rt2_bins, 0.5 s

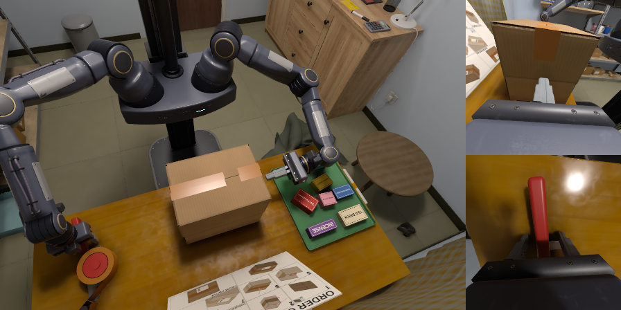R 523 -446 21, 0 0 -100, -18 98 0, 62. L 527 212 136, -4 -97 -23, -100 4 3, 0. Base. Camera 838 -96 918, -47 23 -85, 34 94 7

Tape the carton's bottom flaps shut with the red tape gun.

0 127 131 170 131 128 132 6 127 121 125 125 123 128 255 128 128 128
